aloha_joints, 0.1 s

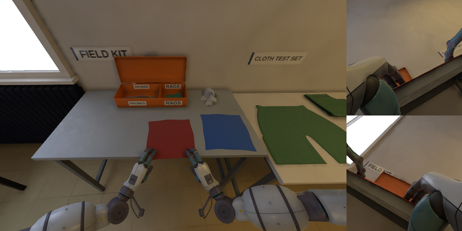R joints 64 54 -111 116 -84 -70 127, 505 -95 786, 79 38 -49, 44 22 87, 91, tips 21 3 153, 29 114 154, 6 114 154. L joints 30 56 -68 116 -98 -52 131, 507 119 785, 81 -36 -46, -43 18 -89, 91, tips 21 -2 153, 30 -113 154, 6 -114 154. Torso joints 483. Base. Head 0 45. Camera 195 0 1448, 71 0 -71, 0 -100 0
[0.516, 0.971, -1.191, 2.016, -1.705, -0.907, 2.283, 0.76, 0.021, -0.002, 0.153, 0.030, -0.113, 0.154, 0.006, -0.114, 0.154, 1.125, 0.948, -1.931, 2.033, -1.468, -1.229, 2.223, 0.77, 0.021, 0.003, 0.153, 0.029, 0.114, 0.154, 0.006, 0.114, 0.154, 0.483, 0.000, 0.000, 0.000, 0.001, 0.786]

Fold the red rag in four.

[0.504, 0.976, -1.195, 2.023, -1.707, -0.910, 2.278, 0.64, 0.021, -0.003, 0.153, 0.030, -0.107, 0.155, 0.006, -0.106, 0.154, 1.115, 0.952, -1.933, 2.041, -1.477, -1.234, 2.216, 0.75, 0.021, 0.003, 0.153, 0.029, 0.113, 0.155, 0.006, 0.113, 0.154, 0.482, 0.000, 0.000, 0.000, 0.001, 0.786]
